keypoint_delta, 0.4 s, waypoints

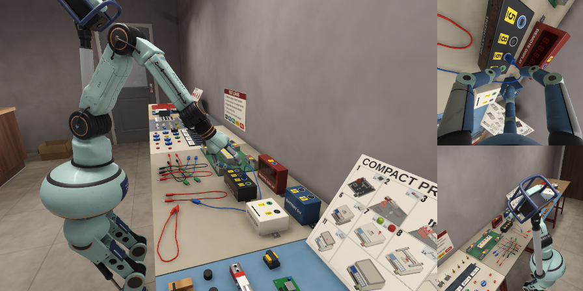R 56 359 826, 60 80 10, 79 -61 10, 38, tips 0 -27 147, 24 14 147, -23 14 147. Base. Camera 499, 0 33 94, 100 1 0

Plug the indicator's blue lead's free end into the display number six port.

R459491460436512538458542495t500500500i500500500m499500499
